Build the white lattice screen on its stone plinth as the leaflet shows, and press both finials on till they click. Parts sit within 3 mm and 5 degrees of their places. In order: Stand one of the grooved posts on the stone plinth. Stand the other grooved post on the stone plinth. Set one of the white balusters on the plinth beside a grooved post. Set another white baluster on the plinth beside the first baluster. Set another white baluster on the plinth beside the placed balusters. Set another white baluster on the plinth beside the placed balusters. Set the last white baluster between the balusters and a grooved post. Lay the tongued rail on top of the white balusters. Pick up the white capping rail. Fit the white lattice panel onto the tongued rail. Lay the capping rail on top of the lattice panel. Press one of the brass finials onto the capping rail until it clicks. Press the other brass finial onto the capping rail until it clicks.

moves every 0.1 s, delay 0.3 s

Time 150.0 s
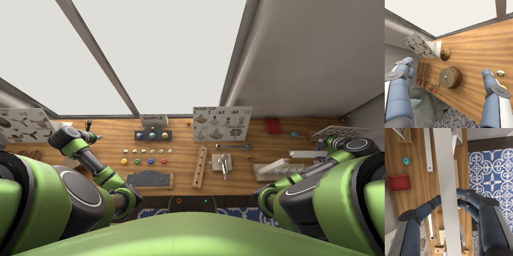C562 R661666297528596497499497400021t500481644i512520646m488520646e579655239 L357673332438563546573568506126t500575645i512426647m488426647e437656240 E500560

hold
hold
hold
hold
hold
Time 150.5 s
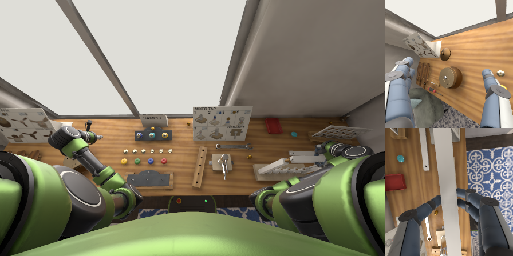C562 R661671294526596497499497400021t500481644i512520646m488520646e576655237 L357673332438563546573568506126t500575645i512426647m488426647e437656240 E500560

hold
hold
R501501496
R501502495
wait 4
R502502497
R502503498
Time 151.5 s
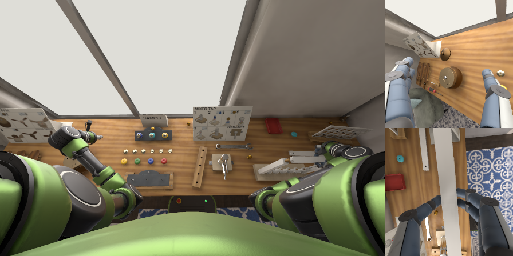C562 R661671293526596497499497400021t500481644i512520646m488520646e576655237 L357673332438563546573568506126t500575645i512426647m488426647e437656240 E500560

R502505498
R501506498
R501507497
R502507497
R504506497
R504506497
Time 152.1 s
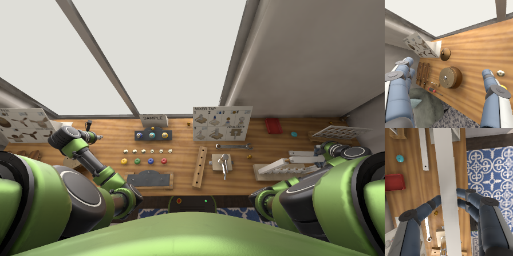C562 R661673294526596497499497400021t500481644i512520646m488520646e576656237 L357673332438563546573568506126t500575645i512426647m488426647e437656240 E500560

R504507497501500500500
R502508497
R501508497
R500508497500500499500
R499508497500500497500
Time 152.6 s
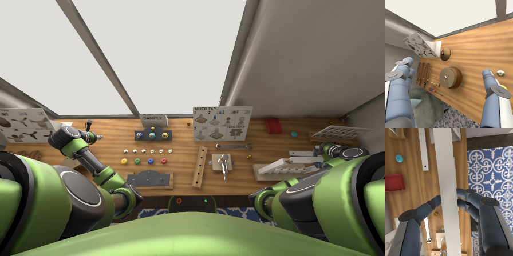C562 R662675294526596497499497400021t500481644i512520646m488520646e575656236 L357673332438563546573568506126t500575645i512426647m488426647e437656240 E500560

R499508497500500496500
R500506497
R500504496
hold
hold
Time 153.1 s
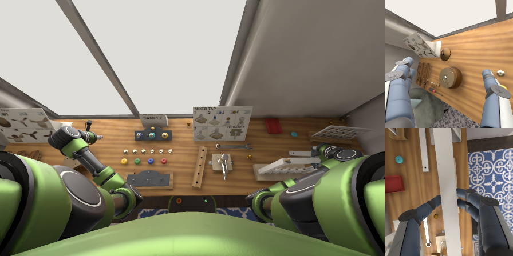C562 R662678294530595497499497400021t500481644i512520646m488520646e573656235 L357673332438563546573568506126t500575645i512426647m488426647e437656240 E500560

hold
R502512497
R501524497
R501538497
R501545497
R501550497
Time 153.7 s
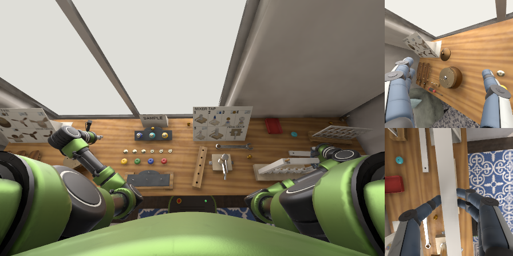C562 R662679294531595497499497400021t500481644i512520646m488520646e571656235 L357673332438563546573568506126t500575645i512426647m488426647e437656240 E500560

R501551497
R501552497
R500552496
R500552496
R500550496
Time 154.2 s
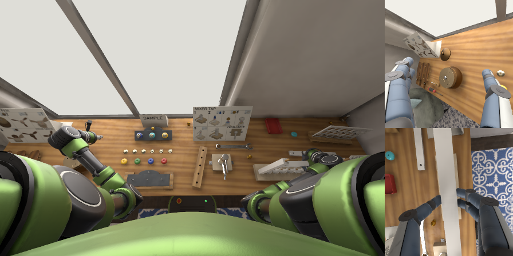C562 R662697294530595497499497400021t500481644i512520646m488520646e567657233 L357673332438563546573568506126t500575645i512426647m488426647e437656240 E500560

R500545497
R501537497
R501524497
hold
hold
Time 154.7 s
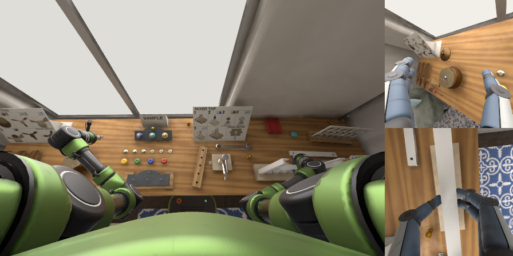C562 R662718294530595497499497400021t500481644i512520646m488520646e566657233 L357673332438563546573568506126t500575645i512426647m488426647e437656240 E500560

R500502496
hold
hold
R501501497
hold
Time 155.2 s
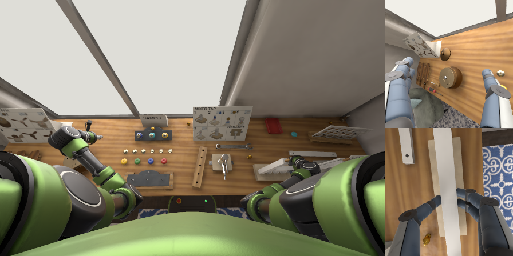C562 R662724294530595497499497400021t500481644i512520646m488520646e567657233 L357673332438563546573568506126t500575645i512426647m488426647e437656240 E500560

R501504497
R501506497
R501508497
R500508497499500501500
R500508497
R501508497
hold
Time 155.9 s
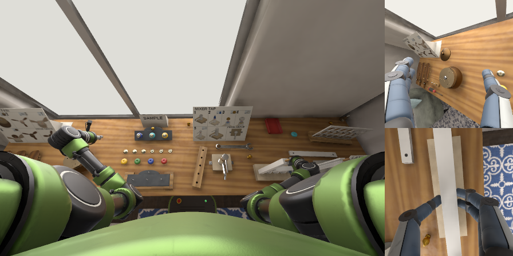C562 R662725294530595497499498400021t500481644i512520646m488520646e567657233 L357673332438563546573568506126t500575645i512426647m488426647e437656240 E500560

R501504497
hold
hold
Rt500513495i500487495m500487495
Rt500501500i500499500m500499500
Rt500499500i500501500m500501500
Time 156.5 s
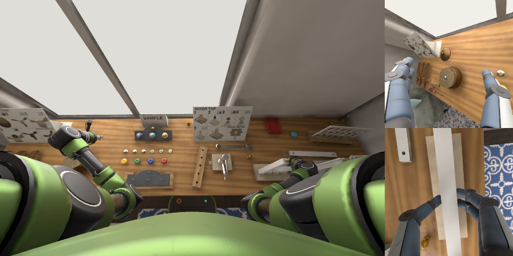C562 R662728294530595497499497400021t500481644i512520646m488520646e568657234 L357673332438563546573568506126t500575645i512426647m488426647e437656240 E500560

Rt500498500i500503500m500503500
Rt500497500i500503500m500503500
Rt500493500i500507500m500507500
Rt500489500i500509500m500509500
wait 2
Rt500498500
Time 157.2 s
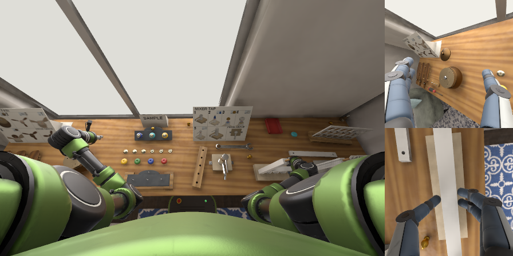C562 R661728294530595497499497400034t500474645i512526646m488526646e568657233 L357673332438563546573568506126t500575645i512426647m488426647e437656240 E500560

Rt500500501m500501501
R501501497500500500500t500500501
R500497497
R497490498
R493480500499498500500
R488470505498495499500
R483462514496489498500
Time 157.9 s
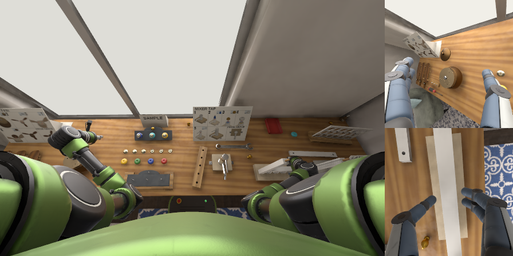C562 R661728294530595497499497400048t500467646i512532646m488532647e568657233 L357673332438563546573568506126t500575645i512426647m488426647e437656240 E500560

R477458527494482497500
R471458536493477496500
R465460542493475494500
R460463544494474493500
R455465543495475493500
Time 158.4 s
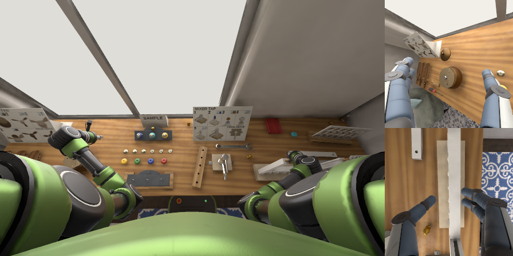C562 R656714299533594497510493401048t500467646i512532646m488532647e564657232 L357673332438563546573568506126t500575645i512426647m488426647e437656240 E500560

R452466542496475493500
R450466539498476494500
R449466537498477495500
R447467535499477497500
R446467534499478497500
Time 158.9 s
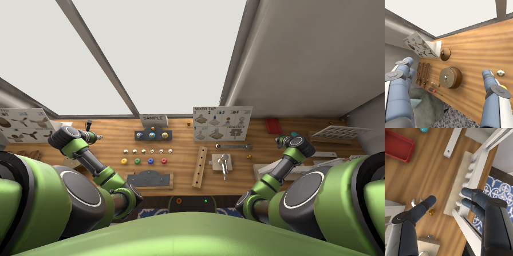C562 R639697319543590502544481412048t500467646i512532646m488532647e562657232 L357673332438563546573568506126t500575645i512426647m488426647e437656240 E500560

R445467532500478498500
R444466530500479498500
R443466528500479499500
R444467526500480499500
R448469523501482499500
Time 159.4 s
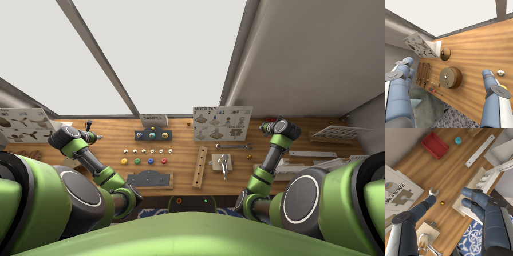C562 R616682335547587515569475432048t500467646i512532646m488532647e562657234 L357673332438563546573568506126t500575645i512426647m488426647e437656240 E500560

R455473519501484499500
R464479514501487499500
R475486509501491499500
R487493504
hold
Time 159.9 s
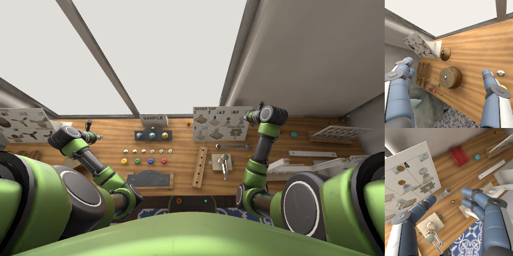C562 R592668347544585528584472454048t500467646i512532646m488532647e562657241 L357673331438563546573568506126t500575645i512426647m488426647e437656240 E500560

hold
R502502498500500501500
hold
hold
hold
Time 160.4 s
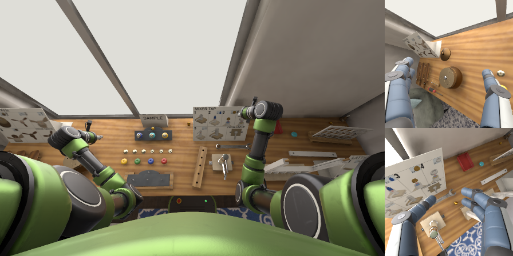C562 R585663350542585532587472460048t500467646i512532646m488532647e562656244 L357673331438563546573568506126t500575645i512426647m488426647e437656240 E500560

hold
hold
R501502499
hold
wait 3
B500498500
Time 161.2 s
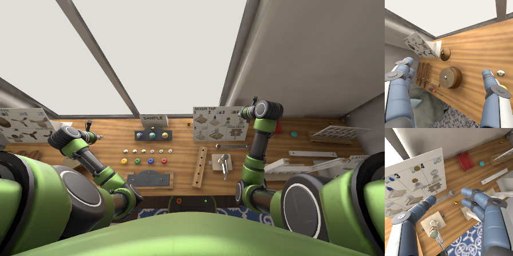C562 R586663350542585532588472460048t500467646i512532646m488532647e562656244 L357673331438563546573568506126t500575645i512426647m488426647e437656240 E500560

B501494500
B501488500
B501483501
B502478501
B503473500
B503468500
